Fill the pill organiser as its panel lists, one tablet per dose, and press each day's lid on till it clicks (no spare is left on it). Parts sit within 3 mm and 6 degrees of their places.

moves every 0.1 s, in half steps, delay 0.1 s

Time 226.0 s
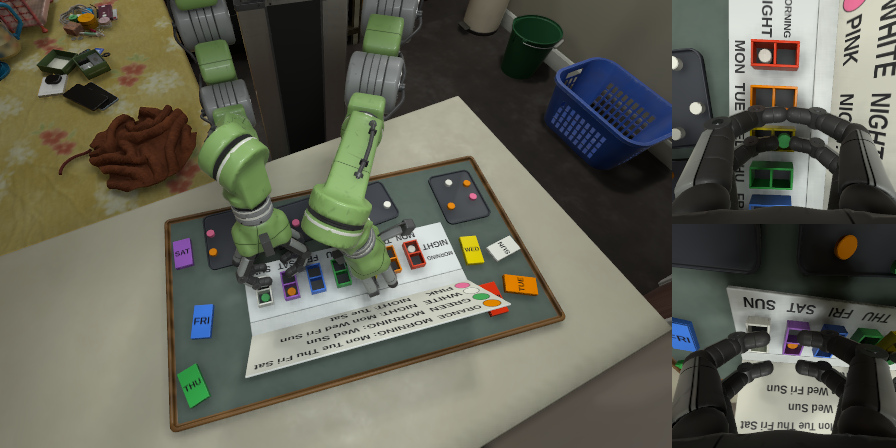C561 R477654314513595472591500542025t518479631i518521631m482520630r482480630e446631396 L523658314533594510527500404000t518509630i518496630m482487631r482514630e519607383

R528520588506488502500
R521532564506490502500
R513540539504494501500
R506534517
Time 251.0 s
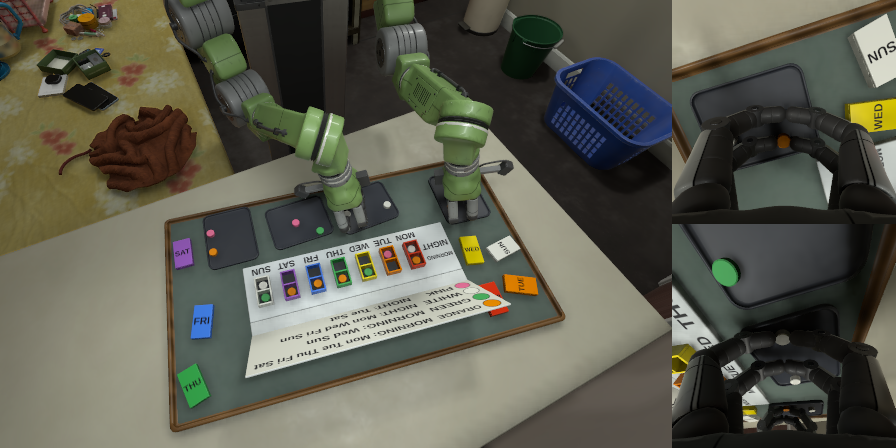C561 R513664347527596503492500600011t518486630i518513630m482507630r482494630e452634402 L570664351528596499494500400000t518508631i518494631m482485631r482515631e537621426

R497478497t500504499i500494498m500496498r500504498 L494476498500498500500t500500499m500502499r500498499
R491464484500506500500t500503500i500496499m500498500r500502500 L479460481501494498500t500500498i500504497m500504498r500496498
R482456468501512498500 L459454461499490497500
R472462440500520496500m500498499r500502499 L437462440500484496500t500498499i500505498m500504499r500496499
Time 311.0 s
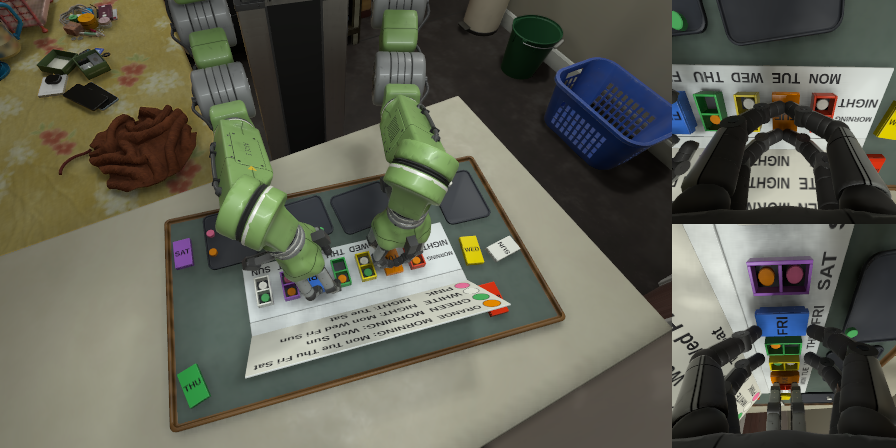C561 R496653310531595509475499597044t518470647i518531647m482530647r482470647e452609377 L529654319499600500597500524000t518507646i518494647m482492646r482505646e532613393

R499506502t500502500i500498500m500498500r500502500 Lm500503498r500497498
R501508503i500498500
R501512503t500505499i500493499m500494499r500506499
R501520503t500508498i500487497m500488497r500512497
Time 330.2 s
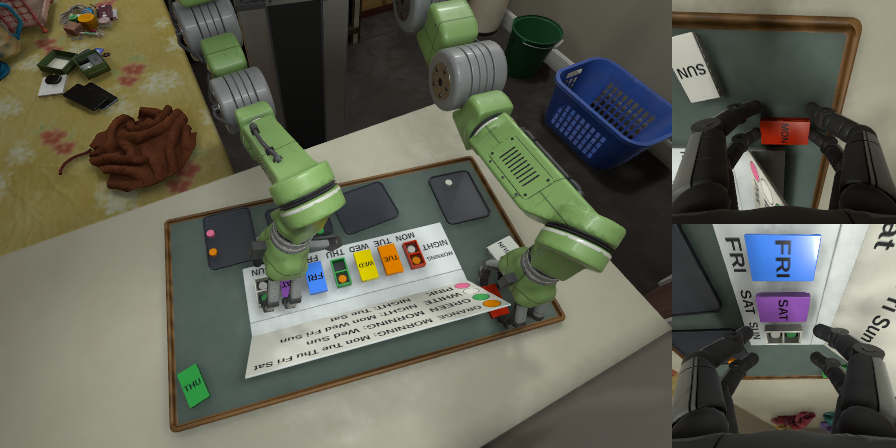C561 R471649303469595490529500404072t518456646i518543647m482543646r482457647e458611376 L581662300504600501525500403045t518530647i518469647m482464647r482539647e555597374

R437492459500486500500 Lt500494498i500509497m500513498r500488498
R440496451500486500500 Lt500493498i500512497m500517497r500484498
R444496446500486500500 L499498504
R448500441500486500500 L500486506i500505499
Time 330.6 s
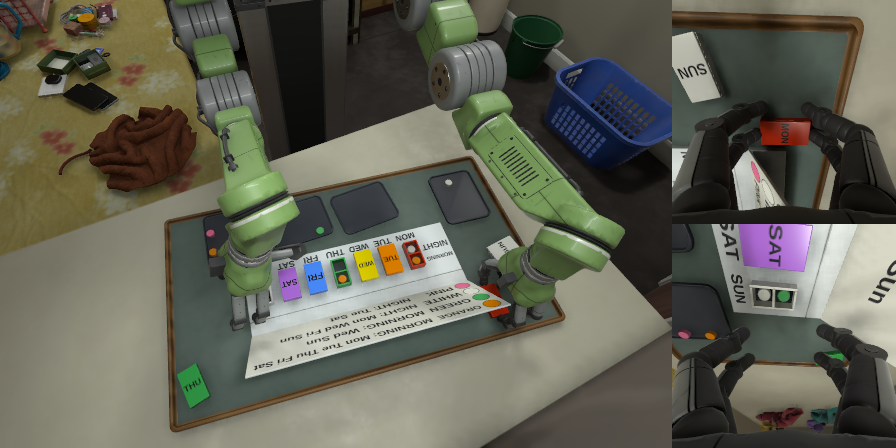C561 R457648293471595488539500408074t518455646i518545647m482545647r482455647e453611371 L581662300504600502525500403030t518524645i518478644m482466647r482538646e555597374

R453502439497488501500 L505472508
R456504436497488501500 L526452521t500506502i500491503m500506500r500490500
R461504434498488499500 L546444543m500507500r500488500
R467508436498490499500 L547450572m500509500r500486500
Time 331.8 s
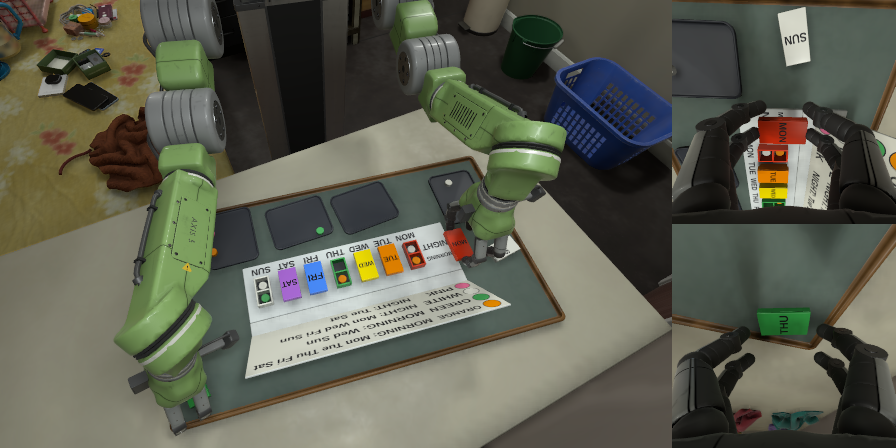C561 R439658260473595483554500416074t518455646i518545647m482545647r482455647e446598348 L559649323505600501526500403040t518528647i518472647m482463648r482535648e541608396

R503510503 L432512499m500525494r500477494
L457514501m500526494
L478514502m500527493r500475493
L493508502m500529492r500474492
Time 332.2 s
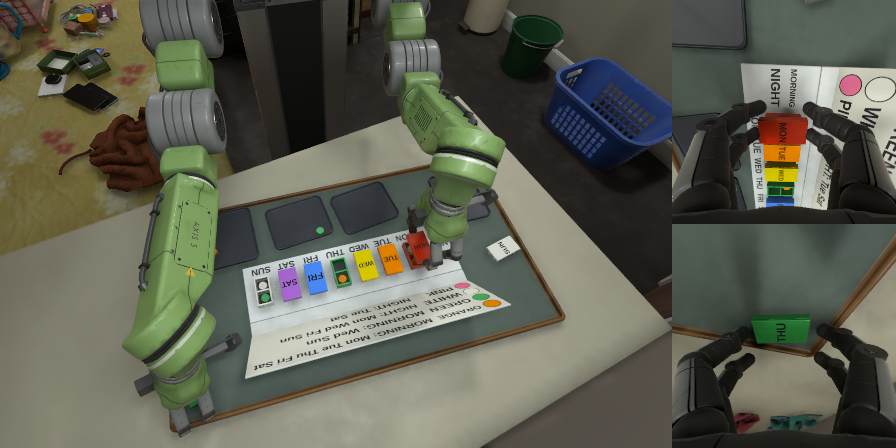C561 R439660260473595482555500416074t518455646i518545647m482545647r482455647e447598348 L546652323505600502526500404040t518528647i518472647m482464648r482535648e537611396

Lm500530492r500473492
Lm500531491r500472491
Lm500532491r500471491
Lm500533490r500470490
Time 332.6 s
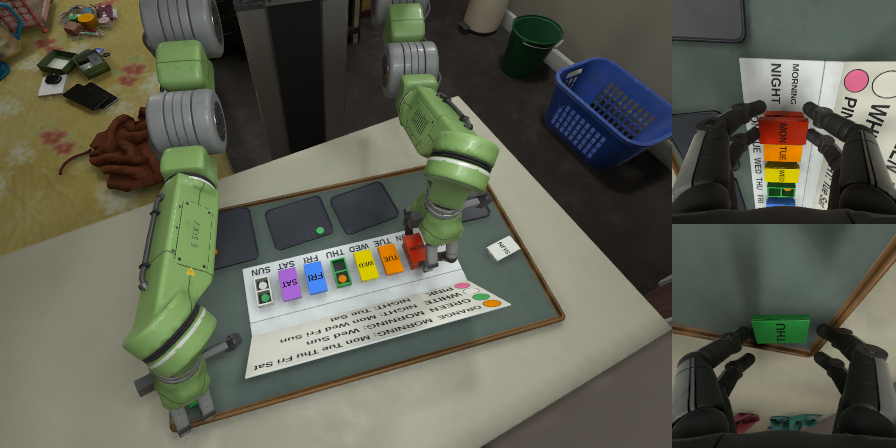C561 R439660260473595482555500416074t518455646i518545647m482545647r482455647e447598348 L545652323505600502526500404040t518528647i518472647m482464647r482535647e537611396

Lm500534489r500469490
Lm500536489r500468490
Lm500537488r500467489
Lm500537487r500466488
R500496504 L501498503m500538487r500465488
Lm500540486r500464487
Lm500540485r500462487
Lm500541485r500461486
Lm500542485r500460486
Re500512500 L501502503m500543484r500459485
L501508503
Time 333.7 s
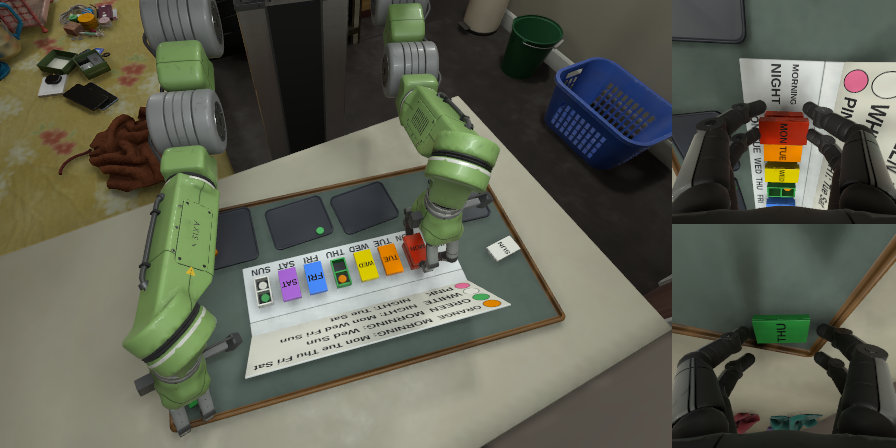C561 R439660260473595482555500416074t518455646i518545647m482545647r482455647e447599348 L545652323505600502526500404040t518528647i518472647m482465647r482535647e537611396

L501512503r500458484
L499508502r500457484
L499506504500502500500
hold
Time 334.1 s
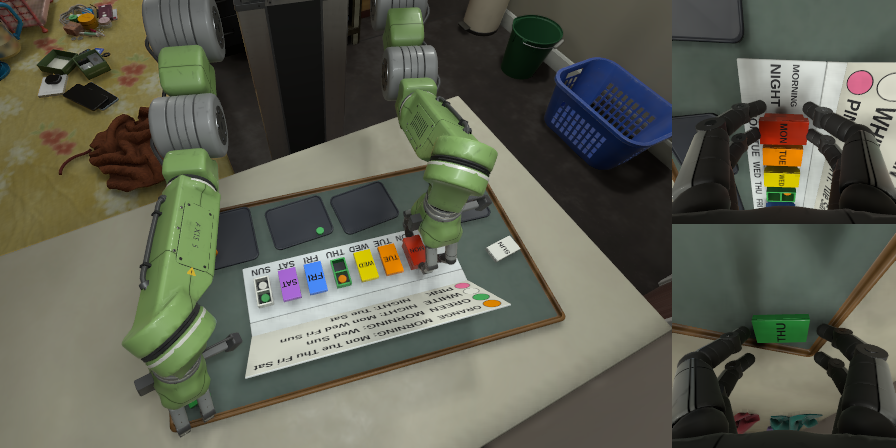C561 R439660260473595482555500416074t518455646i518545647m482545647r482455647e447600348 L545655323505600502526501403040t518528647i518472647m482465647r482535647e537613396

L501500503
hold
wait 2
R497500503t501506500i500495500m500494500r500506500 L499502502
R497502503t501512500i500489500m500489500r500511500 L499504502
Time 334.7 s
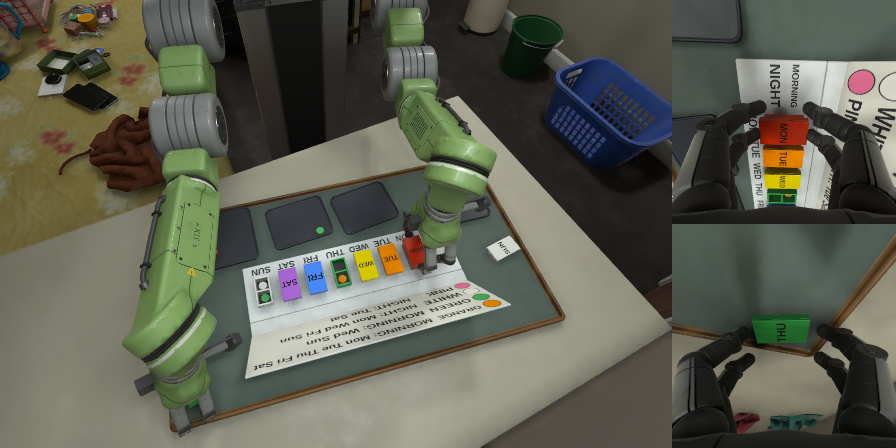C561 R439660260473595482555500416074t518455646i518545647m482545647r482455647e446600348 L546655323505600502525501403040t518528647i518472647m482465647r482535647e537613396

R497502503t500512500i500488500m500488500r500512500 L499506502
R499502504t500512500i500488500m500488500r500512500 L499510502
Rt500501500i500493500m500495500r500505500 L501508503
Rt500499500i500500499m500495500r500505500 L501504503
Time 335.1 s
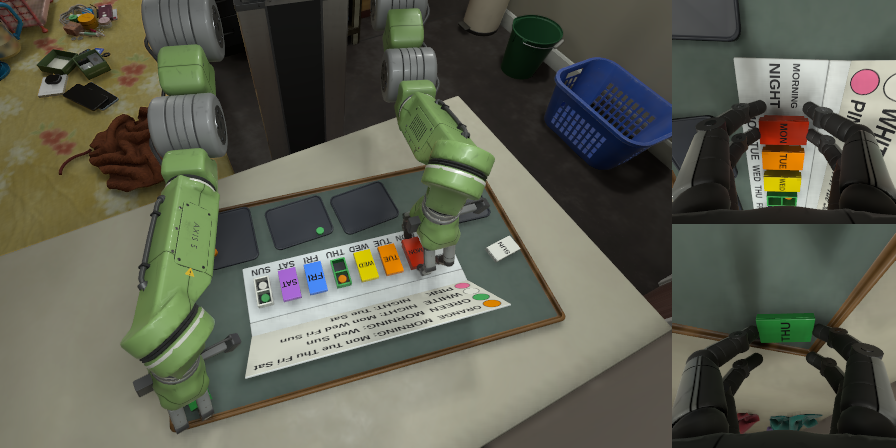C561 R439660259474595482555499416057t518466647i518539647m482532647r482468647e446600348 L545657323505600502525501403040t518528647i518472647m482465647r482535647e537614396

Rt500503499i500495499m500497499r500503499
Rt500509498i500490498m500492498r500508498
Rt500512498i500484498m500488497r500512497
R500498504
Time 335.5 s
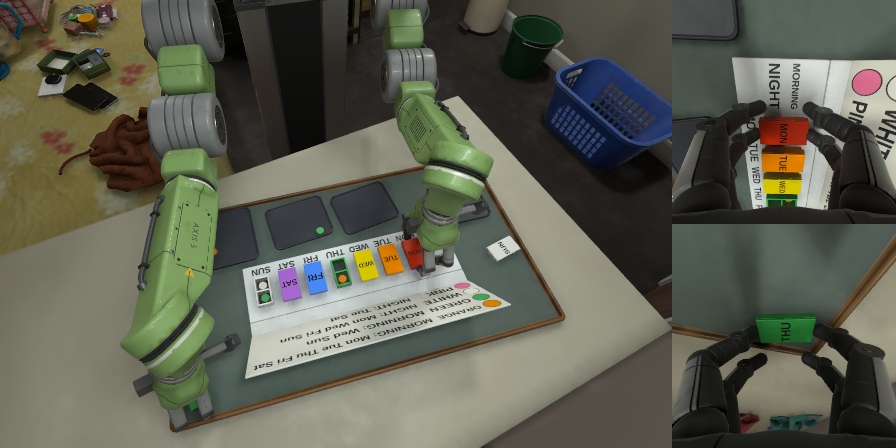C561 R439661259474595482555499416057t519467646i518540646m482526645r482474645e446600348 L545657323505600502525500403040t518528647i518472647m482465647r482535647e537614396

R500488506499498502500t500511498i500482497m500492498r500508498
R502472507499496502500
R510452519500486500500m500498500r500502500
R522438538500470500500i500483498
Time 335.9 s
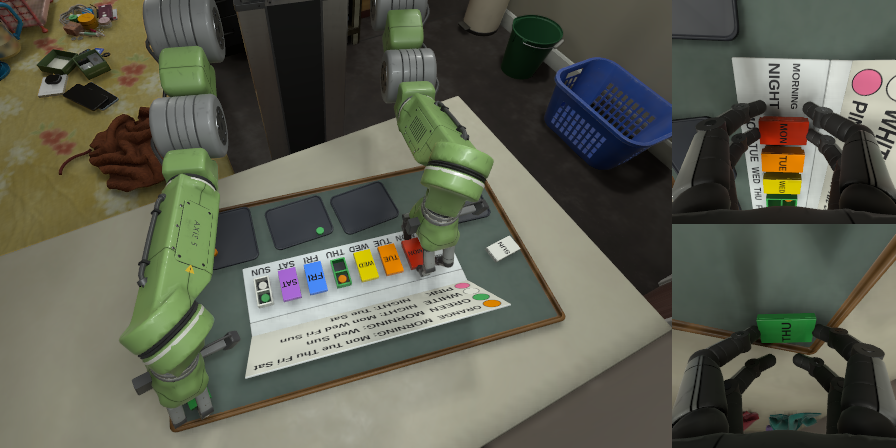C561 R439657260474595481557499418055t519467646i518539646m482517643r482483643e446602350 L545657323505600502525501403040t518528647i518472647m482465647r482535647e537614397

R534446558502454501500
R543460568502442501500
R548474570502434501500
R551482567502432501500
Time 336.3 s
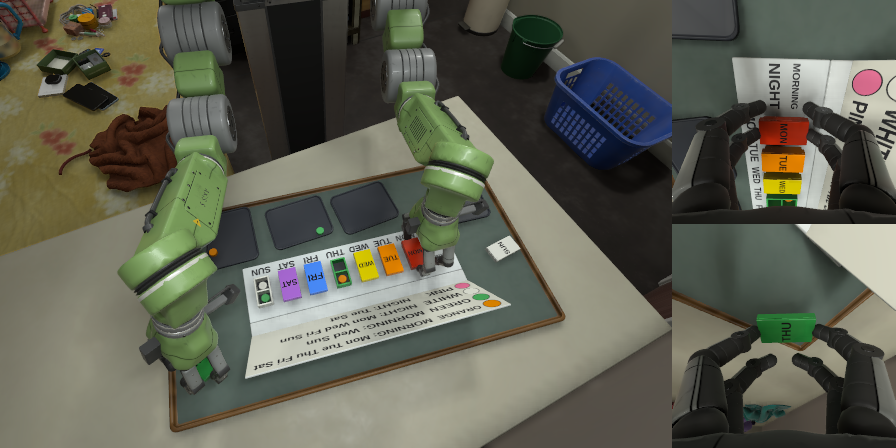C561 R447647272482595473583499444055t519467646i518539647m482517644r482483644e447613364 L545657323505600502525501403040t518528647i518472647m482465647r482535647e537614396

R553488563500432500500
R554492561500432500500
R554496559502432501500
R556496556502432501500
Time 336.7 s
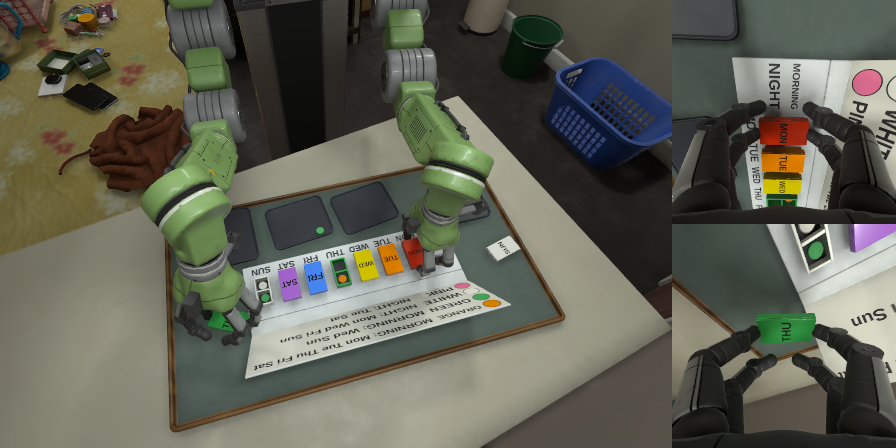C561 R459644285498594467600499491055t519467646i518539647m482517644r482483644e447620375 L545657323505600502525501403040t518528647i518472647m482465647r482535647e537614396

R556498554502430501500
R555498551502430501500
R557500547500432500500
R558502544501432498500
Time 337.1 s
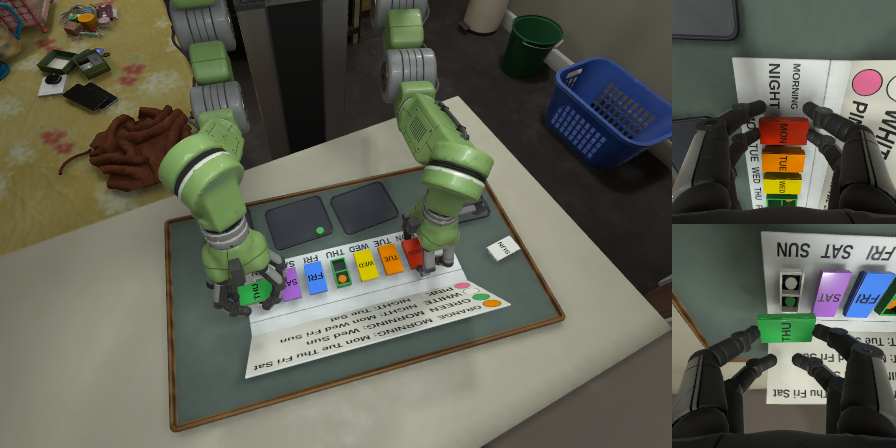C561 R472644296513595471591500542055t519467646i518539647m482517644r482483644e447621382 L545657323505600502525501403040t518528647i518472647m482465647r482535647e537614396

R558502539502432501500
R558502537500430500500
R561504536501430498500
R561504532500432500500
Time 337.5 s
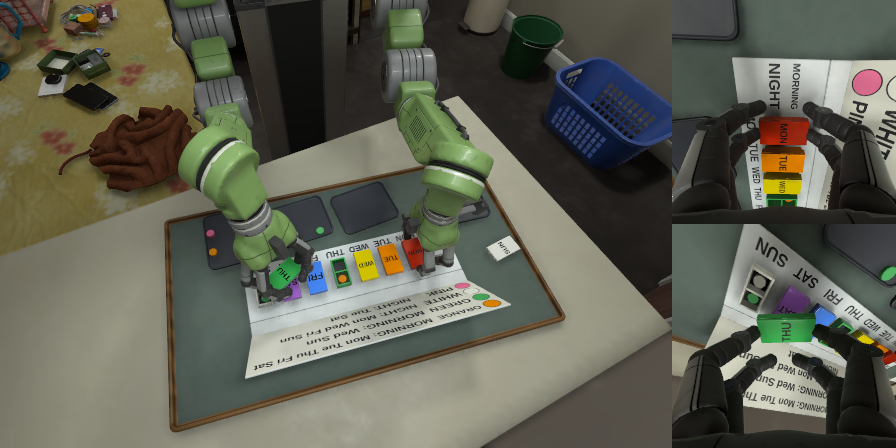C561 R485645304526595481557500582055t519467646i518539647m482517644r482483644e449620383 L545657323505600502525501403040t518528647i518472647m482465647r482535647e537614396

R562504528500432500500
R563506526500432500500
R560508523500436500500
R554508516500442500500
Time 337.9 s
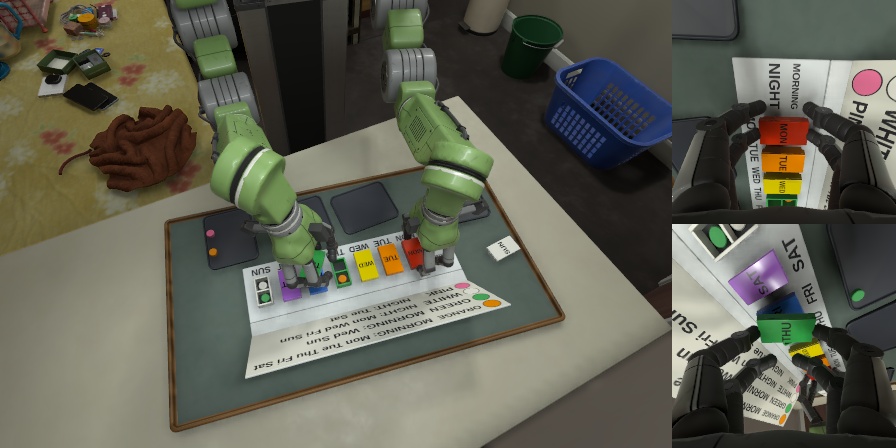C561 R499647311532595497510500600055t519467646i518539647m482517644r482483644e454616379 L545657323505600502525500403040t518528647i518472647m482465647r482535647e537614396

R544510513501454498500
R535512509501464498500e518476486 Le501502498
R521514506500478500500
R509514504498490499500
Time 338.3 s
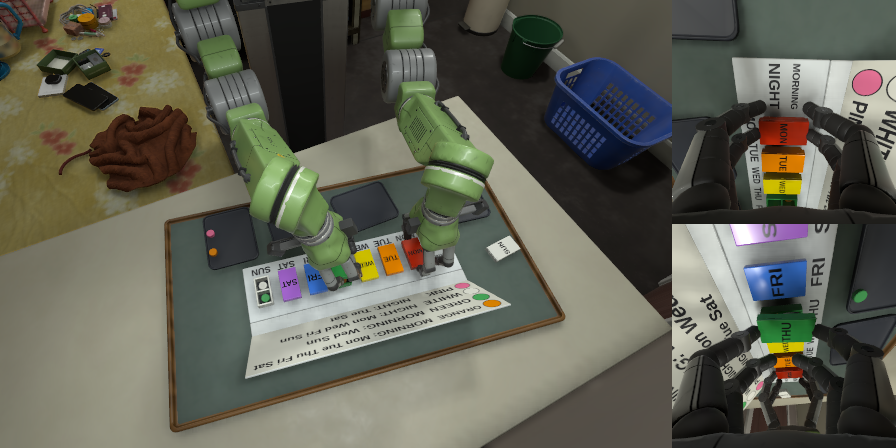C561 R508649313531595508477499597055t519467646i518539647m482517644r482483644e458611376 L545657323505600502525501403040t518528647i518472647m482465647r482535647e537615396

R504508501498496499500
hold
hold
hold
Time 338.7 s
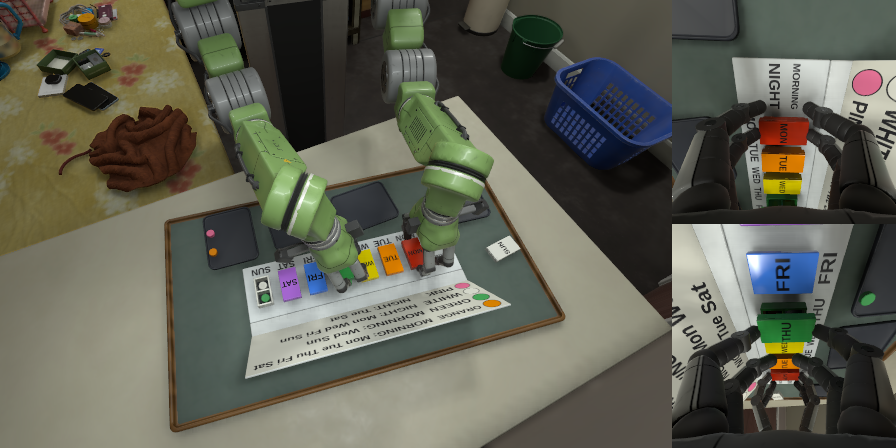C561 R509651313531595509474500597055t519467646i518539647m482517644r482483644e458612376 L545657323505600502525501403040t518528647i518472647m482465647r482535647e537615396

hold
hold
R497500501
R498500499
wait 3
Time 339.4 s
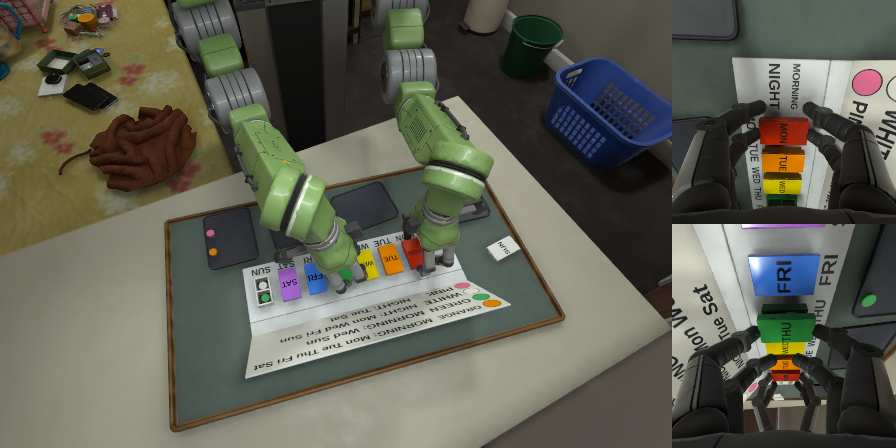C561 R508651313531595509475500597055t519467646i518539647m482517644r482483644e458612376 L545657323505600502525501403040t518528647i518472647m482465647r482535647e537615396

R500504500e503512493
R501512498e503514493
R500512500e502508494
R499506502e501502496
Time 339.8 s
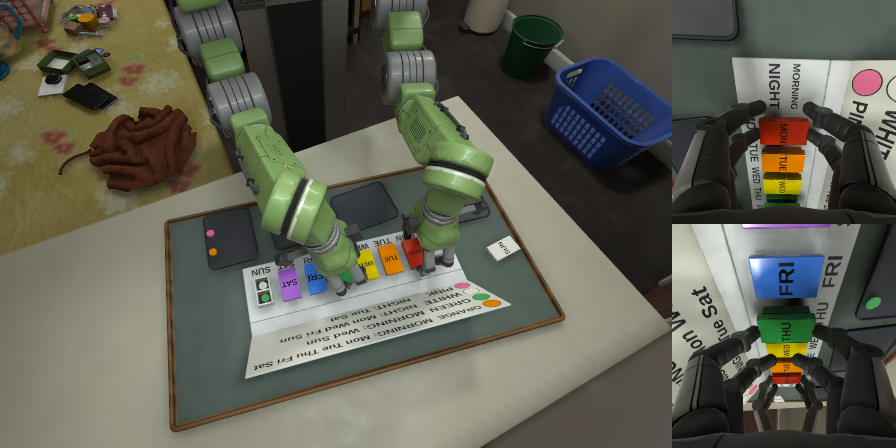C561 R509653312531595509475500597055t519467646i518539647m482517644r482483644e458614375 L545657323505600502525500403040t518528647i518472647m482465647r482535647e537615396

R499504502e501502496
Re501500496
R501500503
hold
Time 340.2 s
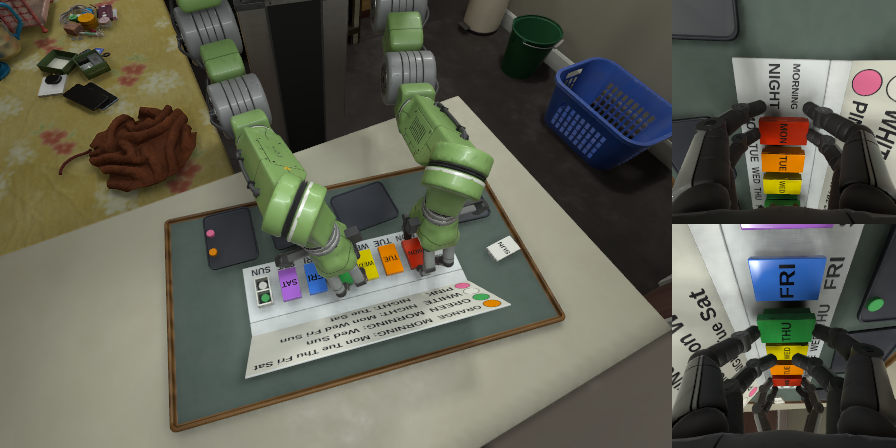C561 R509654312531595508475500597055t519467646i518539647m482517644r482483644e458614375 L545657323505600502525501403040t518528647i518472647m482465647r482535647e537615396

hold
R499498502
Lt500504500i500495500m500540486r500461486
R499502502 Lt500510500i500490500m500535488r500466488
R499504504 L499498502t500514500i500486500m500529490r500471490
R500506504 Lm500528491r500472491
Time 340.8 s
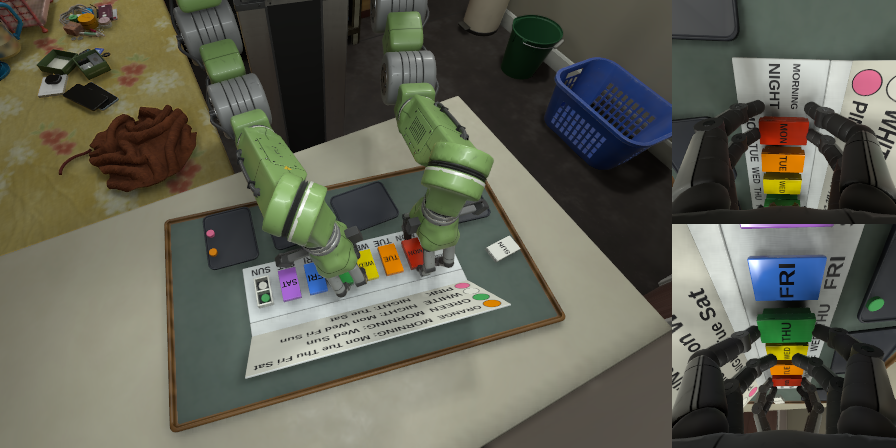C561 R509654312531595508475500597055t519467646i518539647m482517644r482483644e458615375 L545657323505600502525501403052t518534647i518467647m482465647r482535647e537615396

R501508503 Lm500527491r500473491
R499508502 L501492503m500525492r500474492
R499506502 L501486503m500524493r500476493
L501484503m500523494r500477494
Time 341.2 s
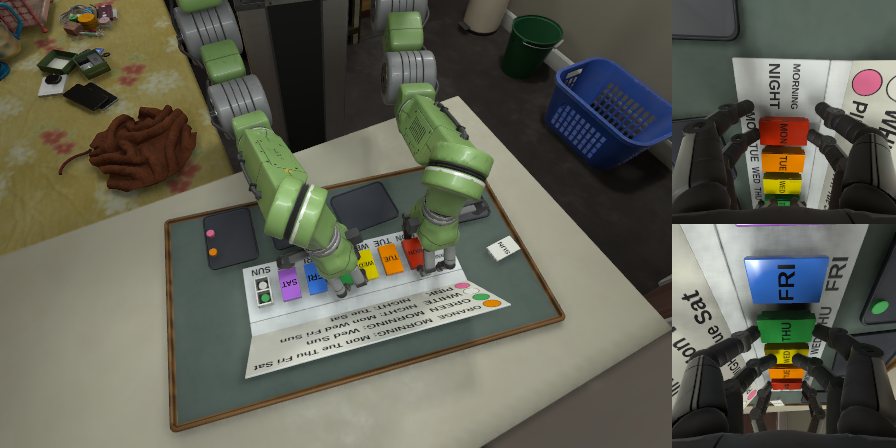C561 R509656312531595509474500597055t518467646i518539647m482517644r482483644e458615376 L546657323505600502525501403068t518542647i518458647m482465646r482535646e537615396

L501484503m500522494r500479494
L501488503i500499500m500520495r500480495
L499496502m500519495r500481495
Lm500518496r500482496
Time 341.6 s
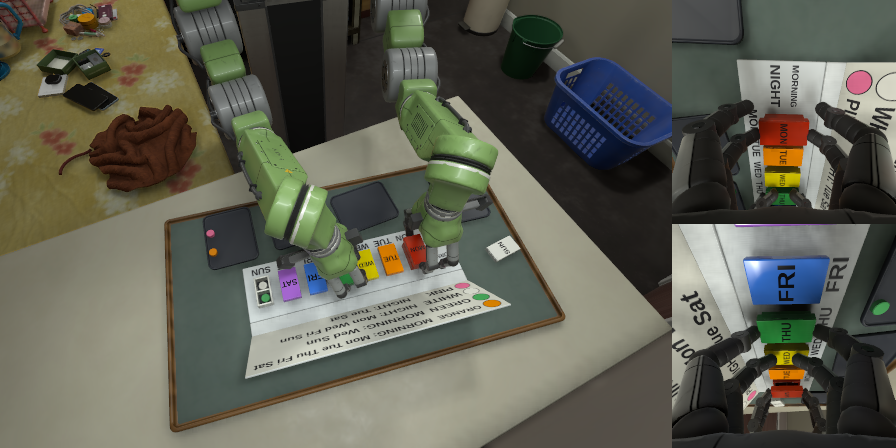C561 R509656312531595508475500597055t518467646i518539647m482517644r482483644e458615376 L546654323505600502525501403069t518543647i518458647m482464646r482536646e537613396

Lm500516496r500483496
Lm500515497r500485497
Lm500514497r500486497
Rt500506499i500491499 L499502502t500494500i500505500m500506500r500495500
R499498502t500501500i500499500 L497508501t500490500i500510500m500501501r500499501
Rt500499500i500501500m500501500r500499500 L497510501t500497499i500505499m500506500r500494500
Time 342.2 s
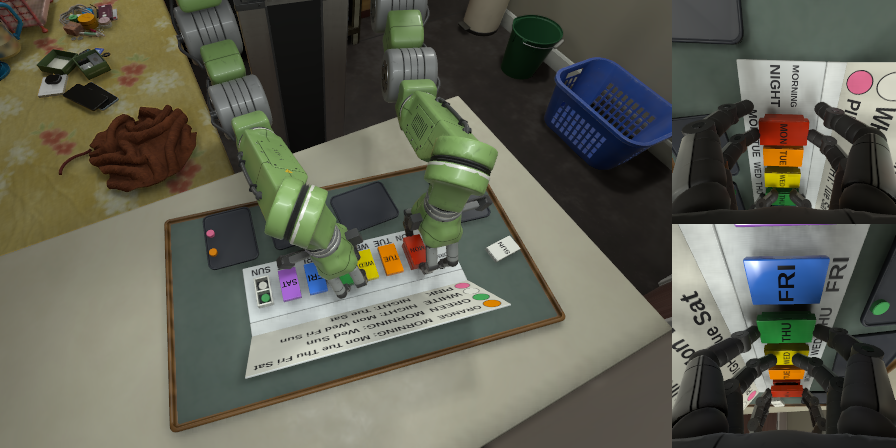C561 R509656312531595508475500597057t518467646i518539647m482517644r482483644e458615376 L546655323505600502525500403061t518538647i518461647m482463646r482537646e537614396

Rt500498500i500502500m500502500r500498500 L497512501t500497499i500507499m500511499r500488499
R499496502t500498500i500502500m500503500r500497500 L499510502t500496499i500508498m500516497r500484497
R499490502t500497500i500502500m500504500r500496500 L499506502
R499486504t500492500i500508500m500515502r500485502
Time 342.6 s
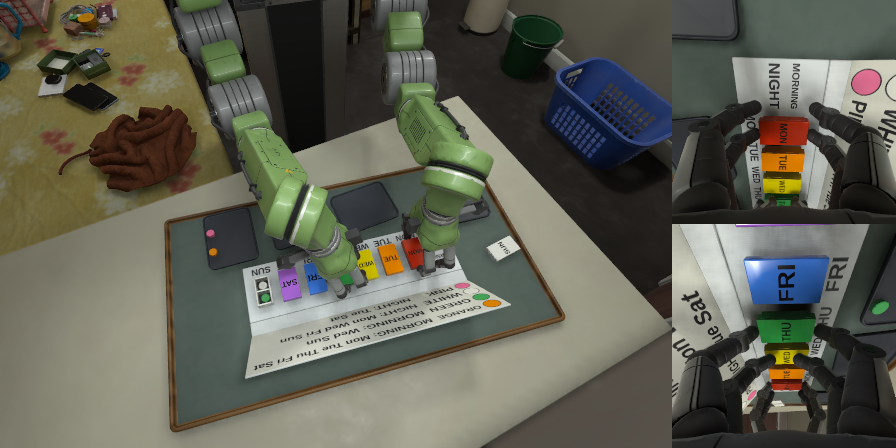C561 R509655312531595508475500597062t519464646i518542647m482520644r482480644e458615376 L545658323505600502525501403045t518532646i518471645m482464646r482536646e537615396

R497482507t500491500i500508500m500521502r500478502 Lt500499500
R497484507t500495500i500505500m500520502r500480502 Li500501500
Ri500501500r500487501
Ri500498500
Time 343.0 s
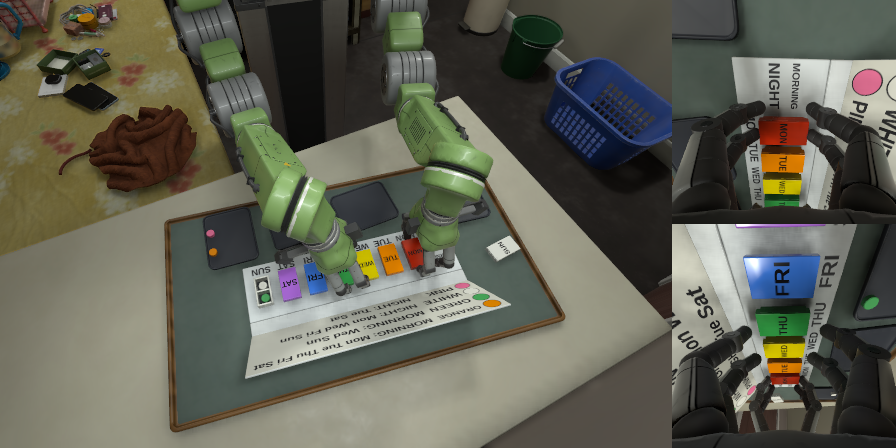C561 R508653313531595508475500597075t519457646i518548647m482540646r482460646e458614376 L545658323505600502525501403044t518532646i518472645m482464646r482536646e537616396

Ri500496500
Ri500495500m500502500
Lt500502500i500498501m500513498r500488498
Lt500508501i500491502m500503500r500498500
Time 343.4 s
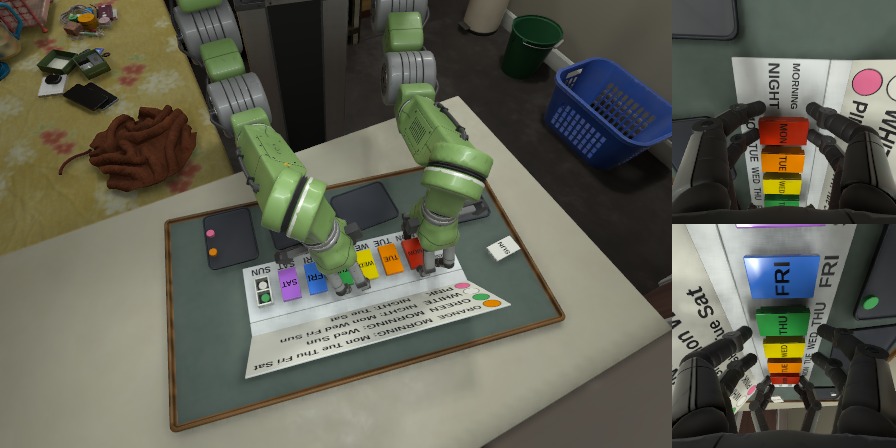C561 R508653313531595508475500597071t519457646i518544647m482542646r482458646e458614376 L545658323505600502525501403044t518532646i518472645m482464646r482536646e537615396

Lt500514501i500483501m500492500r500509500
Lt500514501i500482501m500488500r500512500
L499498502m500487500r500513500
Lm500492500r500507500
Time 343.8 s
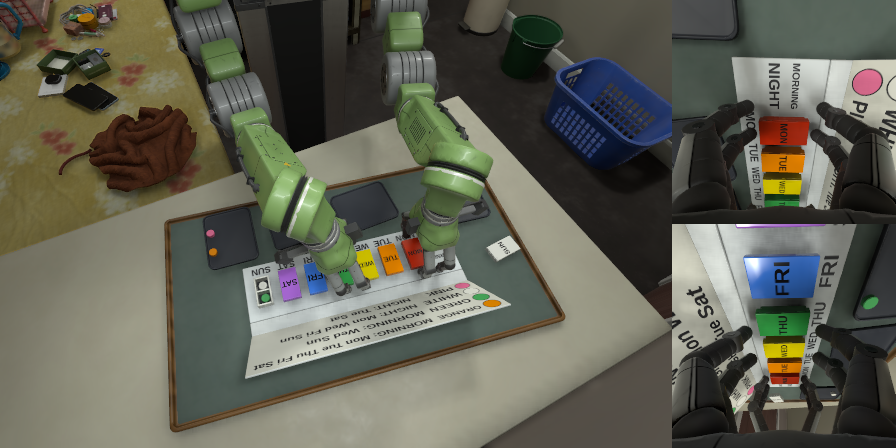C561 R508653313531595508475500597070t519457646i518543647m482543646r482458646e458614376 L545658323505600502525501403076t518547647i518454647m482454647r482546647e537615396

Lm500497500
hold
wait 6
L501482503t500494500i500505500m500505500r500495500
L503468503t500489500i500511500m500511500r500489500
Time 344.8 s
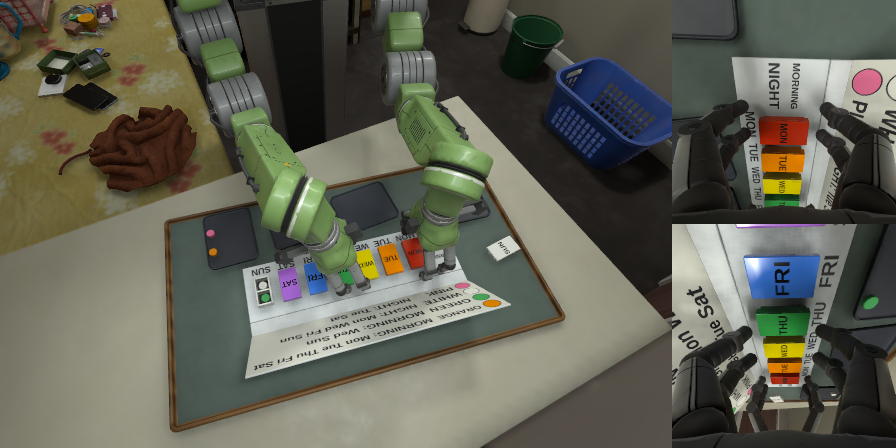C561 R508653313531595508475500597070t519457646i518543647m482543646r482458646e458614376 L545656323505600502525501403078t518547647i518453647m482452647r482548647e537615396

L503476503t500488500i500512500m500512500r500488500
Re501502498 L500494504t500490500i500512500m500512500r500488500e500486500
Lt500488500i500512500m500512500r500488500
L499502502t500497500i500507500m500508500r500492500
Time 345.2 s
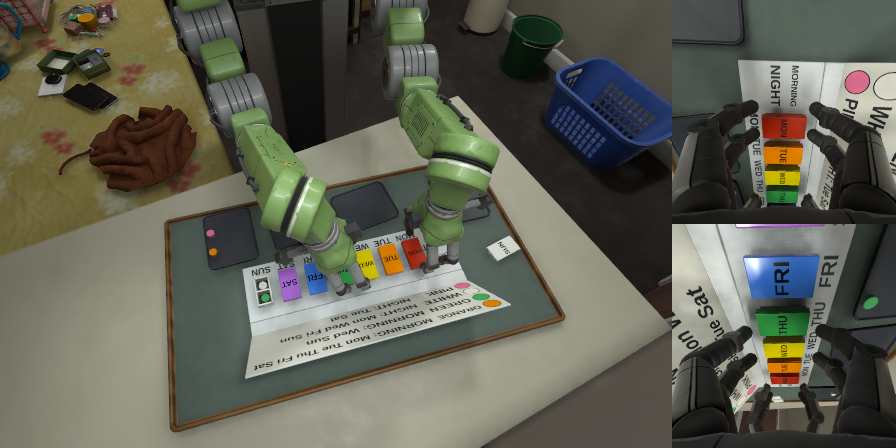C561 R508653313531595508475500597070t519457646i518543647m482543646r482458646e458615376 L546653323505600502525501403050t518533647i518467647m482466647r482534647e537612396

Lt500495499i500506499m500506499r500494499
Lt500497500i500502500m500502500r500498500
L499500502t500498500i500502500m500502500r500498500
Lt500496499i500507499m500507499r500493499
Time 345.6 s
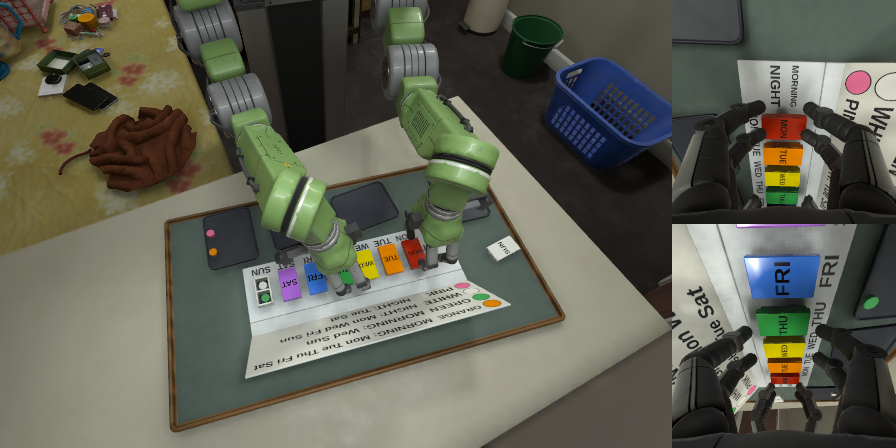C561 R508653313531595508475500597070t519457646i518543647m482543646r482458646e458615376 L546654323505600502525501403040t518528647i518472647m482471647r482529646e537612396

L499504502t500498500i500502500m500502500r500498500
L499508502t500497499i500503499m500503499r500497499
L499512502t500500501i500499501m500499501r500501501
L499518504
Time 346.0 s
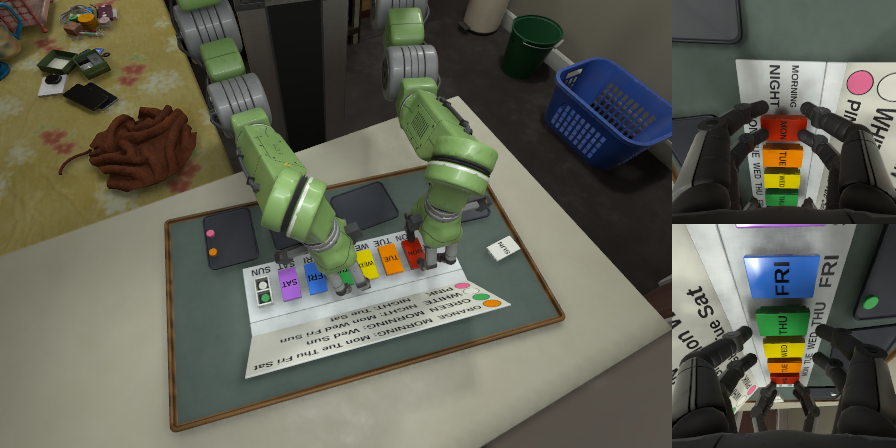C561 R508653313531595508475500597070t519457646i518543647m482543646r482458646e458615376 L546655323505600501525500403034t518525646i518475646m482474646r482525646e537613396

L499526504m500500501
L500534504
L500538504r500503502
L500542504m500501502
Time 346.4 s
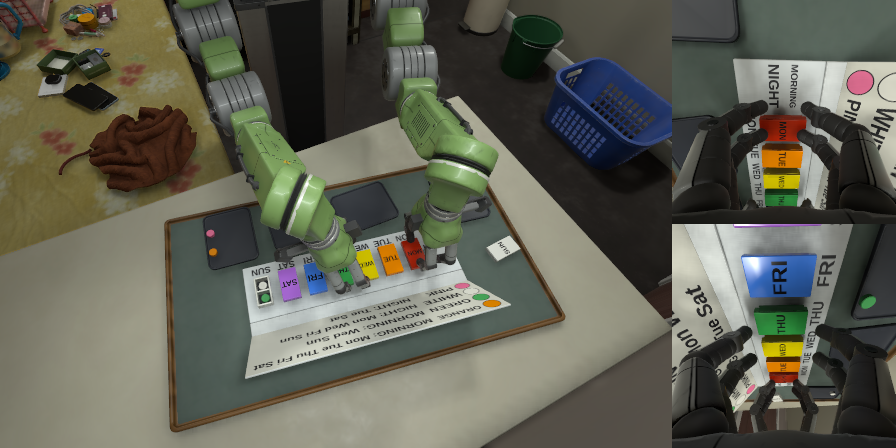C561 R508652314531595508474500597070t519457646i518543647m482543646r482458646e458614376 L546656322504600500525499403036t518526647i518474647m482472645r482524645e537614396

hold
L500538506m500503503r500505503
L498528506
L498514506m500503504r500506504
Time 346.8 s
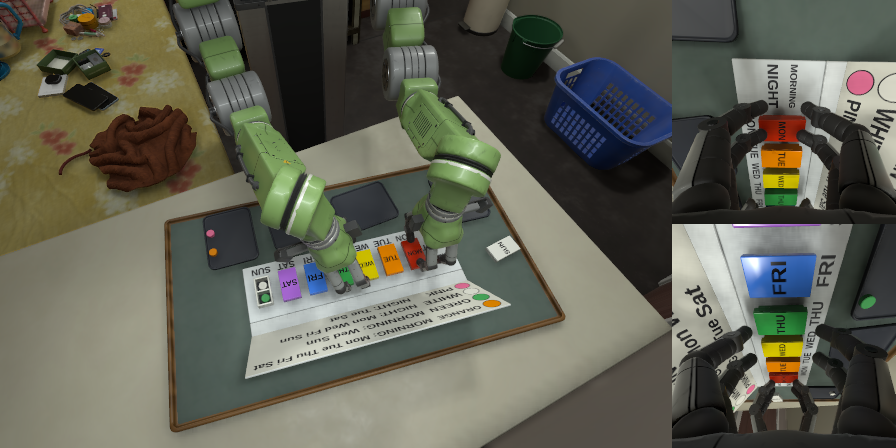C561 R508653314531595508475500597070t519457646i518543647m482543646r482458646e458615376 L546656322503600500525499403036t518526647i518474647m482473645r482524645e538614396

L498500506
L498488506m500503502r500506503
L499486504m500502501r500506502
R499496504 Lm500500499r500501499
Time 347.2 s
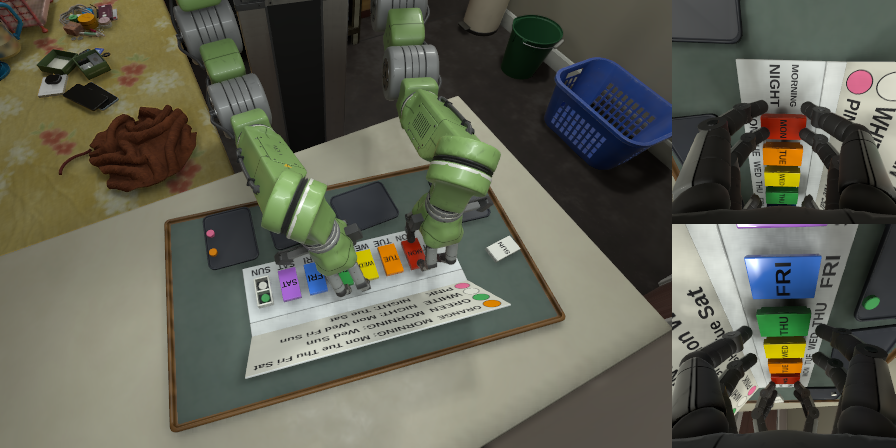C561 R508653313531595509475500597070t519457646i518543647m482543646r482458646e458615376 L546654323504600502525501403036t518526647i518474647m482476648r482529649e537612396

Lr500498498
Lm500498498r500497498
Rt500503500i500497500m500497500r500503500e503508493 Lt500501500i500499500m500497499r500499499
Rt500509500i500492500m500491500r500508500 L501492503t500506499i500494499m500493499r500504499
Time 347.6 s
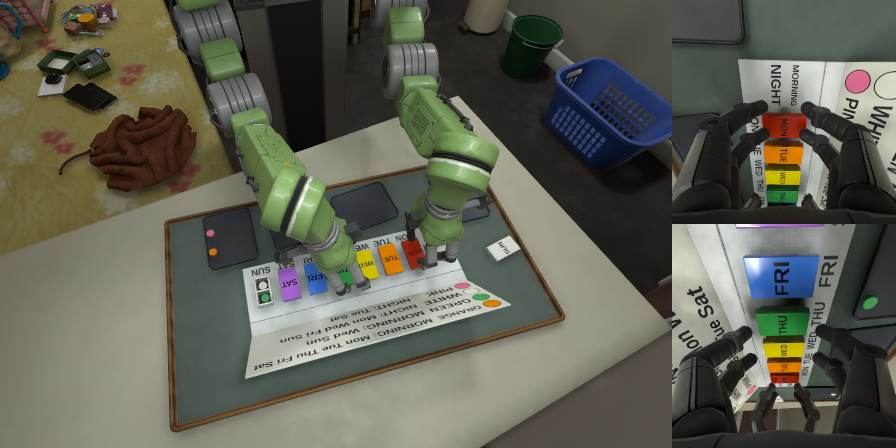C561 R508653313531595508475500597069t519458646i518543647m482543646r482458646e458615376 L546653323505600502525500403036t518526647i518474647m482474647r482527647e537612396

R499496502t500512500i500488500m500488500r500512500 L506482502499500502500m500494500r500505500
Rt500512500i500488500m500488500r500512500 L520472503497498507500t500504500
Rt500503500i500492500m500493500r500506500 L541472505497494514500i500498500
R499502502t500504499i500494499m500494499r500506499 L566476506494488521500
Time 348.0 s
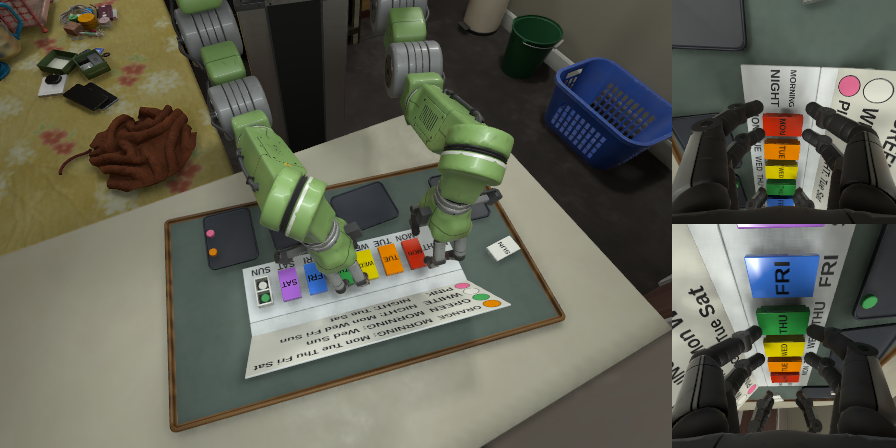C561 R508652313531595508475500597045t519470647i518531647m482530646r482470646e458616375 L550649323499600500527501404047t518532647i518469646m482469647r482531647e540610396

Rt500502500i500498500m500499500r500502500 L585486507491486529500
R500506500t500501500i500499500r500501500 L593496510489486530500
R499508502t500504499i500494499m500495499r500506499 L595502509489484530500
R499512504t500501500i500498500m500499500r500501500 L591510509487484529500
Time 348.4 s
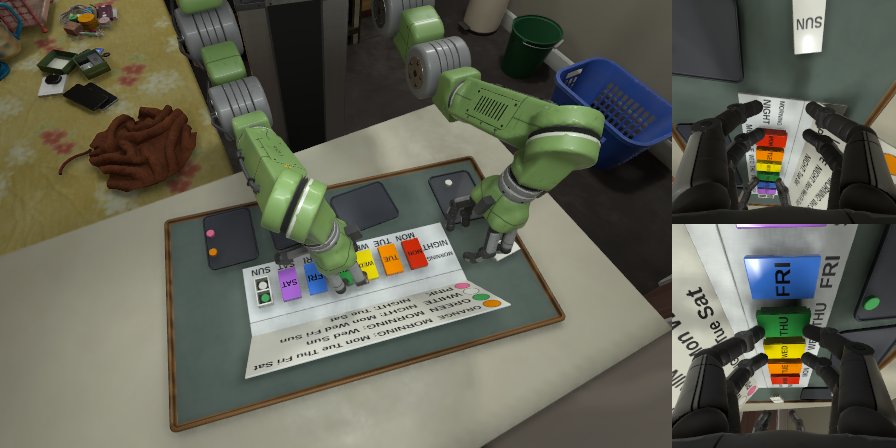C561 R508653313531595508475500597041t518472646i518529646m482528646r482473646e458616375 L569647324478597492538501407047t518532647i518468646m482469647r482532647e554610397

R499520504t500501500i500497500m500498500r500502500 L583518508487486527500
R499526502t500505499i500493499m500495499r500505499 L566530506490488522500
R499534502t500509498i500488498m500489498r500511497 L550540504492490514500
R497538501i500487498m500489497r500511497 L528542500495494509500
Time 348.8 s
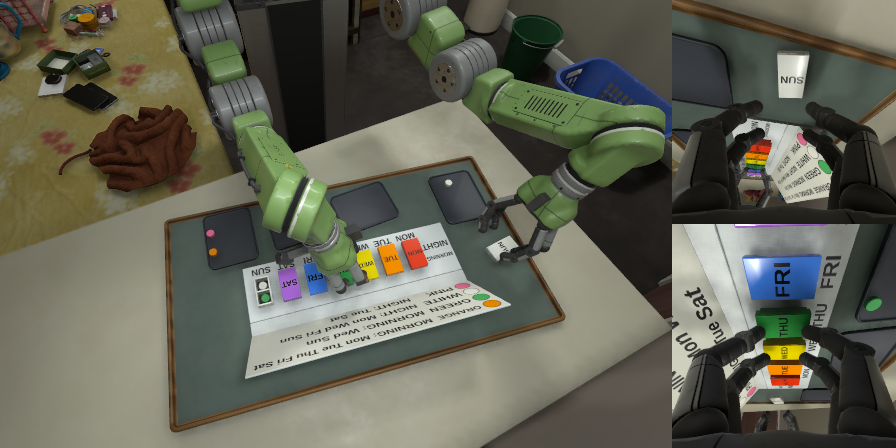C561 R509654313531595508475500597039t518472646i518528644m482523645r482479645e458616375 L584653325463591482546501411047t518532647i518468646m482469647r482532647e565614398

R497542503m500493498 L511538498497498503500
L503528497
R497538503i500487500r500501500 L499518497
R497526503 L499510497
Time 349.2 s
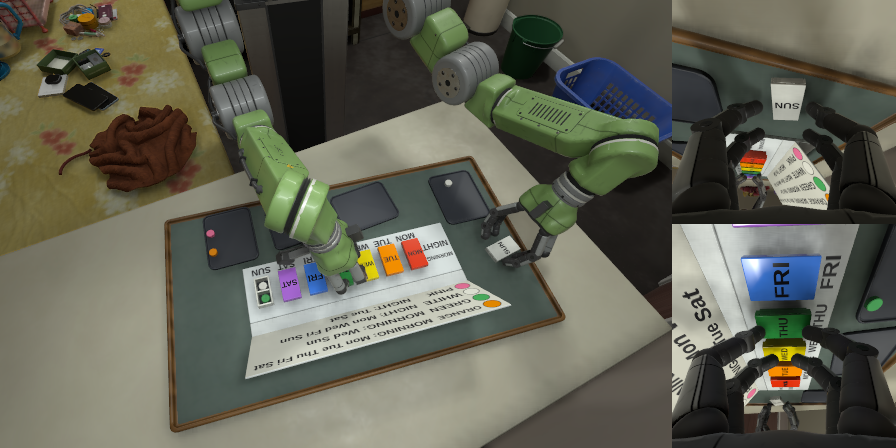C561 R509655313530595508475500597039t518472646i518528643m482516643r482486643e459616375 L586659325461590480547501412047t518532647i518468646m482469647r482532647e566617399

R497516503
R497508501
R497502503
Rt500507499i500493501m500501501r500498501
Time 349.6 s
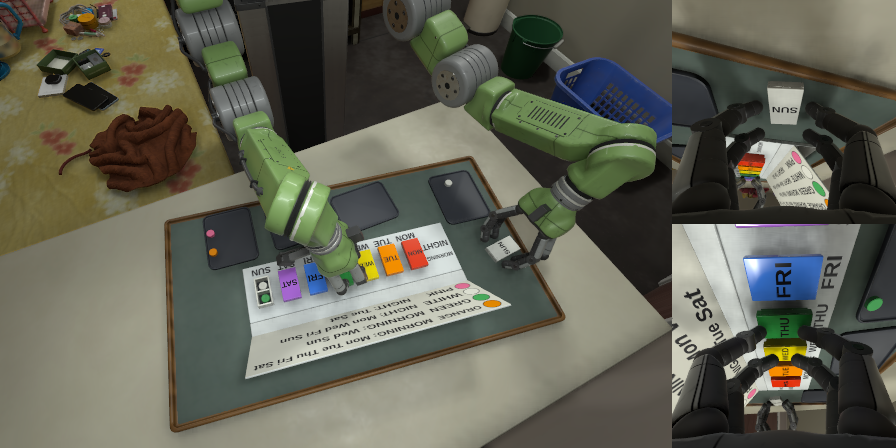C561 R509654312530595509475499597029t518474646i518519643m482516643r482486643e459616375 L586660325461590480547501412047t518531647i518468646m482469647r482532647e566617399

Rt500504499i500501501m500504501r500495501
Rt500502500i500504502m500507502r500493502
R498502506t500501499i500506502m500507502r500493502
Rt500501500i500508503m500507502r500494502 L497498501
